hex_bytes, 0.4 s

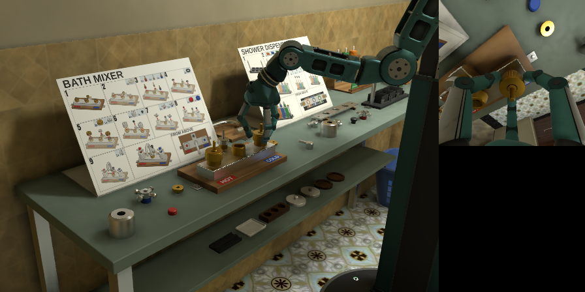R 123 447 1177, 0 100 0, 95 0 -31, 47, tips 0 -31 152, 28 16 152, -28 16 152. Base. Camera 526, 0 38 92, 100 -1 0

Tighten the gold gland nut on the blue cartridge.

800800800800800800D498008F87A16CE75076D92B74D76E800800800
